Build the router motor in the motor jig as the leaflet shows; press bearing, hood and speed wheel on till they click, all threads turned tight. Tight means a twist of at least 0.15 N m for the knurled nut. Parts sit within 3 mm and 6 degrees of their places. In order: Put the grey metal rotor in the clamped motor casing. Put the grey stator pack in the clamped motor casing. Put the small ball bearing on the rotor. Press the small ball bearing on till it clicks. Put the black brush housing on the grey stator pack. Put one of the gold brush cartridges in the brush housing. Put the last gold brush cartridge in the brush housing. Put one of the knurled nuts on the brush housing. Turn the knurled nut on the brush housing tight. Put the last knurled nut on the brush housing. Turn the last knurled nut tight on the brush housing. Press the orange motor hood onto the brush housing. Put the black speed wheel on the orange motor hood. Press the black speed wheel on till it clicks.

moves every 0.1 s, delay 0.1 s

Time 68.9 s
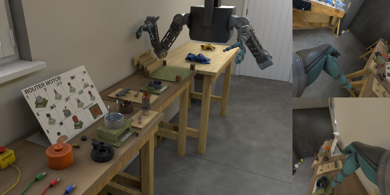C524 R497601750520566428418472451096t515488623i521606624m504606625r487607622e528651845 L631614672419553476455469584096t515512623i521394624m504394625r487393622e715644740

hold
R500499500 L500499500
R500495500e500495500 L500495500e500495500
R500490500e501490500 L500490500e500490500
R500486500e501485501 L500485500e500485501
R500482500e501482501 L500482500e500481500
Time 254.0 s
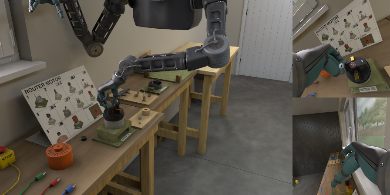C524 R397532542523562425426461445096t515488623i521606624m504606625r487607622e422590636 L456633528500600499596500472013t514468624i524440625m505439625r490458557e566566506

L500500501501539500500
L500500501500542500500
L500500501500546500500
L500500501500550500500
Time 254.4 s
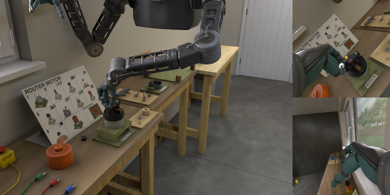C524 R397532542523562425426461445096t515488623i521606624m504606625r487607622e422590636 L456633528500600499564500423013t514468624i524440625m505439625r490458556e557562505

L500500501500555500500
L500501501500558499500
L500501501499558499500
L500500501499558500500
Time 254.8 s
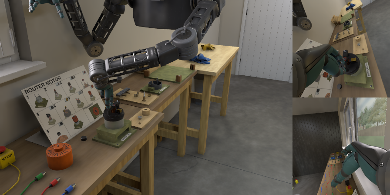C524 R397532542523562425426461445096t515488623i521606624m504606625r487607622e422590636 L456633528500600500489500401013t515469624i523440625m505440625r490458556e536560512

L500500501499558500500e451484534
L500500501499549499500
L500500500499537499500t502482495m500506498r500499500
L500500500499522500500
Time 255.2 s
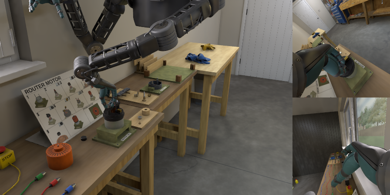C524 R397532542523562425426461445096t515488623i521606624m504606625r487607622e421591636 L456633528500600501424500435013t515469624i523440625m505441625r490458556e517554525

L500500500499509500500
hold
Lt500483494
Lt499489497i499506498m501504499
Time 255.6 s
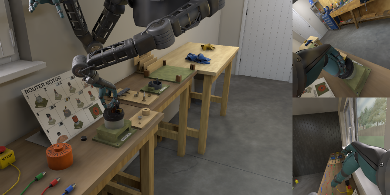C524 R397532542523562425426461445096t515488623i521606624m504606625r487607622e421590636 L456633528500600500416500446013t516469625i524440625m505441625r490457556e514553528

L500500501500499500500t500495498i500503499m500502499
L500500501500496500500t501500500i500499500m499500500
L500500500500491500500t501502500i500497500m499498500
L500499500500485500500t501504500i499495500m500495500
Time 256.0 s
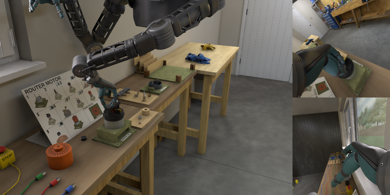C524 R397532542523562425426461445096t515488623i521606624m504606625r487607622e421591636 L456633529500600500418500442016t515471625i524439625m505440625r490457556e514553528

L501500500500471500500t500505500i500494500m501493500r500501503
L501500500500455500500t499503500r500501505
L501500499500445500500t499501500r500501505
L500499499500442500500t499499500r500501505e554515467
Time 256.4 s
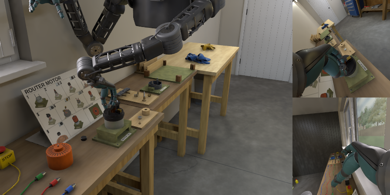C524 R397532542523562425426461445096t515488623i521606624m504606625r487607622e421591636 L456633529500600500456500410027t515475625i524433625m506433625r490458559e522557522

L500499499500442501500t500499500r500501505
L500500500500442501500r500501504e559513475
L501500500501445501500r500501503
L501500500501448501500
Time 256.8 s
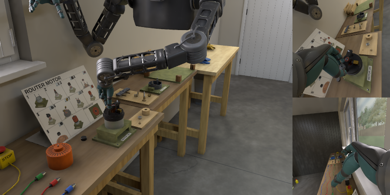C524 R397533543523562425426461445096t515488623i521606624m504606625r487607622e421591636 L456633528501600499538499408026t515474625i524432625m506433625r490459565e545563510

L500500501501452501500
L500500501501456501500
L500500501500459501500e525508501
L500500501500460500500
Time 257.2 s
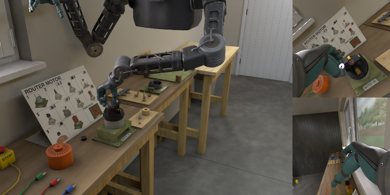C524 R397532542523562425426461445096t515488623i521606624m504606625r487607622e421591636 L456632528500600500588500452026t515474625i524432625m506433625r490460566e562565506

L500500501501460500500
L500500499500459500500
L500500499500454500500
L498500500500448501500
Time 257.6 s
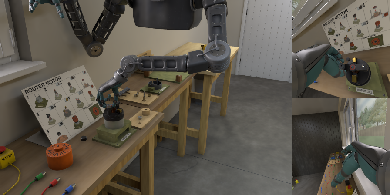C524 R397533542523562425426461445096t515488623i521606624m504606625r487607622e421591636 L456633529501600500600499510026t515474625i524432625m506433625r490460566e568573511

L499500499499443500500
L499500499499442500500
L499500499499441500500e465523542
L500500499500441499500
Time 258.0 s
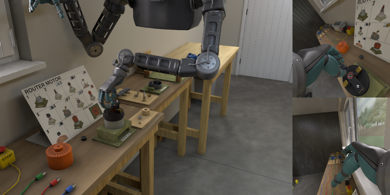C524 R397532543523562425426461445096t515488623i521606624m504606625r487607622e421591636 L456633528499600501561500579026t515474625i524432625m506433625r490460566e563587526

L500499500500450499500
L501501502499462499500e468501524
L501501501499477499500
L500500499499490499500
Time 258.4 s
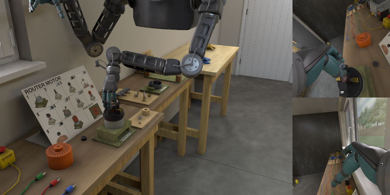C524 R397532543523562425426461445096t515488623i521606624m504606625r487607622e421591636 L456633529499600500500500600026t515474625i524432625m506433625r490460566e548591541

hold
hold
hold
hold
L499501500t500494500i500505500m500505500e499497494
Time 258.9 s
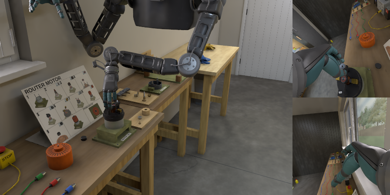C524 R397533543523562425426461445096t515488623i521606624m504606625r487607622e422591636 L456633528500600499495501600026t515474625i524432625m506433625r490460566e546591542

Le499496492
L500501500t500494500i500506500m500505500
Lt500500499i500506500m500505500
L500500500501502500500i500506500m500505500e501498495
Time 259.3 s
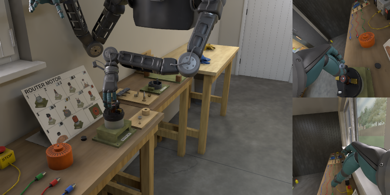C524 R397532543523562425426461445096t515488623i521606624m504606625r487607622e421591636 L456633529500600499495501600017t515470625i524438626m506438626r490460566e545590540

L500500500501504500500t500494499i499502499m500502499e503496491
L500501501500510500500t501486497i499504498m500503498r500500498e508497488
L500501501500519500500t502480495i498506497m500505497r500500497
L500500500500534500500t502482494i498509497m500508496
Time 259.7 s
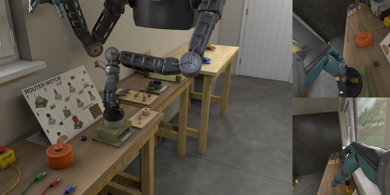C524 R397533543523562425426461445096t515488623i521606624m504606625r487607622e421590636 L456633529500600500506500600014t515468624i524439626m506439625r490460565e547589537

L500500500500549500500r500500497
L500500500500556500500r500500497
L500500500500558500500t500483495
L500500501501558500500i499510497r500500497
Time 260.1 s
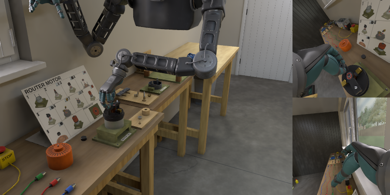C524 R397532542523562425426461445096t515488623i521606624m504606625r487607622e421591636 L456633528501600500569500572013t516467624i524439626m506439625r490460561e560585525

L500500501501557500500e517466464
L500500501501551501500r500499497
L500501501501544501500
L500501502501540500500
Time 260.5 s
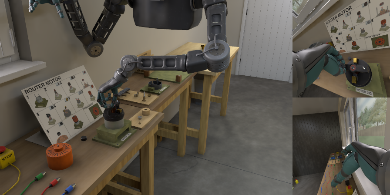C524 R397532542523562425426461445096t515488623i521606624m504606625r487607622e422590636 L456633528500600499600500502013t515467624i524440625m506439625r490459558e568572510

L500500502501538500500i498508497r500499499
L500500502501538500500
L500500502500538500500
L500501502500540500500t501483494r499499499
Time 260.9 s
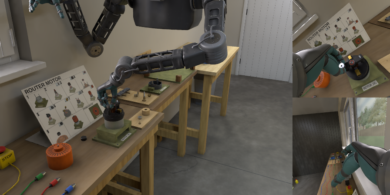C524 R397532542523562425426461445096t515488623i521606624m504606625r487607622e422591636 L456633528500600499586500448013t515467625i524440625m506439625r490458557e562562504

L500501502501543500500
L500500502501547500500
L500501502500553500500
L500501502500557500500
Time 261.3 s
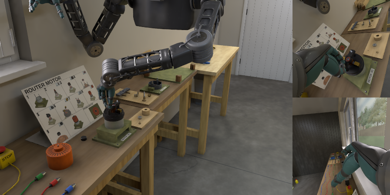C524 R397532542523562425426461445096t515488623i521606624m504606625r487607622e422590636 L456633528500600500537500407013t515468624i524440625m506439625r489457556e550561507

L500501502500558499500e440487528
L500501502499558499500
L500501501499559499500
L500500501499553499500
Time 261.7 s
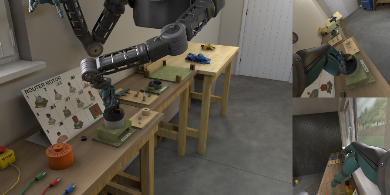C524 R397532542523562425426461445096t515488623i521606624m504606625r487607622e421591636 L456633528499600500455500411013t516468624i524440625m506440625r489457556e526557517

L500500501499541499500
L501500501499527499500
L501500501500513499500
hold
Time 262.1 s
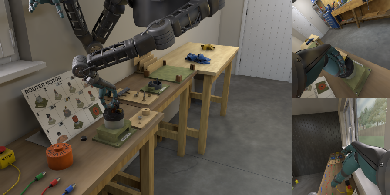C524 R397532542523562425426461445096t515488623i521606624m504606625r487607622e421591636 L456633528500600500416500445013t516468624i524440625m506440625r489457556e514554528

hold
L501500501499498500500t499486496i499507498m500505498
L501500501499495500500t500495498i499502499m500502499
L501500501499489500500t500501500i500499500m500499500
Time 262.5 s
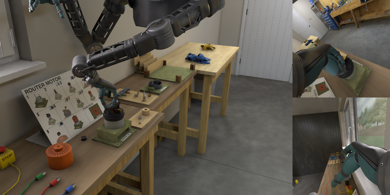C524 R397532542523562425426461445096t515488623i521606624m504606625r487607622e421591636 L456633528500600500417500444013t516468625i524440625m506440625r489457556e514554529

L501499501500481500500t500503500i500497500m500497500
L500499500500465500500t500504500i500495500m500495500
L500500500500451500500t500504499i500494500m500495500r500502504e535510470
L501500499500444500500i500496500m500496500r501503506
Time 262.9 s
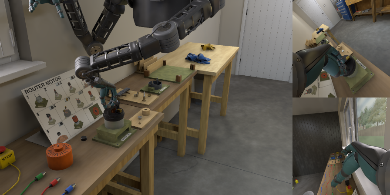C524 R397532543523562425426461445096t515488623i521606624m504606625r487607622e421591636 L456633529500600500444500417022t516473625i524436625m506436625r489457556e519556524

L502500499500442500500t499501500r501503507
L501500500501441500500i499500500r500501506e559514472
L501500500501442501500r500500504
L500500500500447501500t500499500
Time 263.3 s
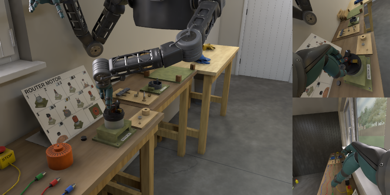C524 R397532543523562425426461445096t515488623i521606624m504606625r487607622e421590636 L456633529501600500525499403027t515475624i524433625m506433625r490460564e541561511

L501501500500451501500e543504487
L500500500501455501500
L501500500501459501500e529506497
L500500501501461500500
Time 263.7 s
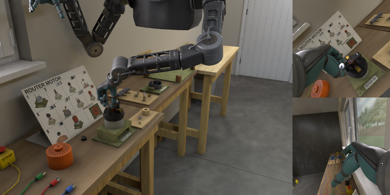C524 R397532542523562425426461445096t515488623i521606624m504606625r487607622e421591636 L456633528500600500581500442026t515474624i523433625m506433625r490460565e559563505

L500500501500461500500
L500500500500460500500r500500501
L500500500500460501500
L499500500500456501500
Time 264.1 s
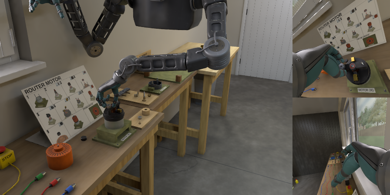C524 R397532542523562425426461445096t515488623i521606624m504606625r487607622e421591636 L456633529501600500600499495026t515474624i523433625m506433625r490460566e567568507

L499500500500448500500
L499500499500443500500
L499500498499442500500
L500500499499442499500e465523541
